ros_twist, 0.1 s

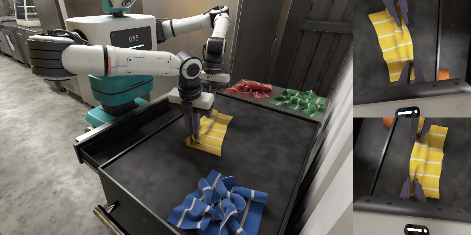R 490 -70 978, -1 21 -98, 98 20 3, 12. L 459 71 978, 6 -20 -98, -99 -13 -4, 12. Base. Camera 780 -538 1382, -52 67 -53, 79 61 0

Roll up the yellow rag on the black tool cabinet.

right_twist: {linear: {x: 0.025, y: 0.004, z: 0.003}, angular: {x: 0.00, y: 0.00, z: 0.00}}
right_gripper: {position: 0.006}
left_twist: {linear: {x: 0.018, y: 0.004, z: 0.004}, angular: {x: -0.01, y: -0.07, z: -0.01}}
left_gripper: {position: 0.006}
cmd_vel: {linear: {x: 0.000, y: 0.000}, angular: {z: 0.00}}
